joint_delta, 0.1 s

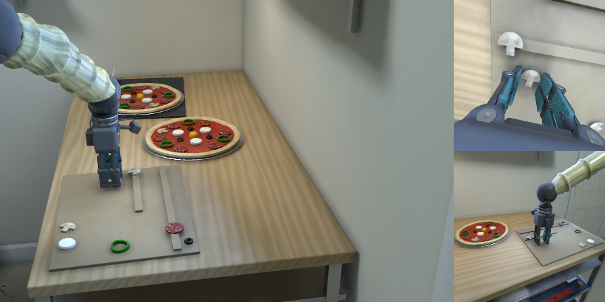R joints 127 31 48 123 109 58 80, 591 -84 32, 0 0 -100, -9 -100 0, 36. Torso joints 565. Camera 685 -1385 715, 14 89 -44, 99 -16 -1

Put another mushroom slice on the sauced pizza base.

R513496506490519508523499
